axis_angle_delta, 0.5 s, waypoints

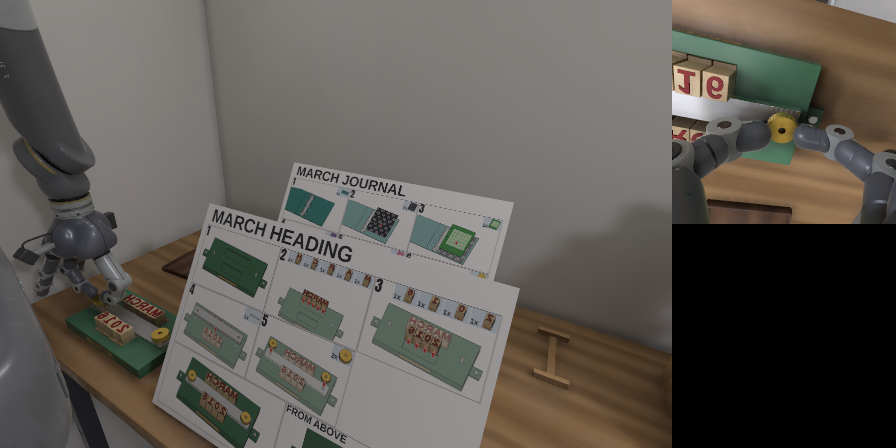R 273 422 841, 0 0 -100, -37 93 0, 17, tips 0 -23 158, 30 115 165, 0 18 159, -30 108 169. Base. Camera 159 -292 1265, 67 62 -42, 69 -73 2

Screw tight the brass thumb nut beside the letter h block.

position: 0.2 0.1 -0.1; rotation: 0.00 0.00 -1.00 58.8; gripper: 0.2; thumb: 0.0 1.2 -0.6; index: 0.0 -1.0 0.6; middle: 0.0 -1.5 -0.8; ring: 0.0 -0.9 0.6
base: 0.0 0.0 0.0
